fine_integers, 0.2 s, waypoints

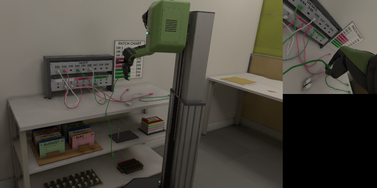R 172 -415 955, -17 -15 -97, 12 -98 13, 2, tips 15 35 124, 16 59 125, 7 45 63, -10 43 55. Base. Camera 396 1213 1352, -19 -93 -30, -98 18 7
17163,-41537,95518,29814,1563,-2729,203,1547,3475,12395,1618,5879,12543,661,4477,6262,-999,4315,5541,0,0,0

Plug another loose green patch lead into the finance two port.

17200,-41541,95540,29795,1557,-2726,0,2033,6870,10700,2268,2534,10669,655,4482,6346,-996,4271,5580,11,3,-909
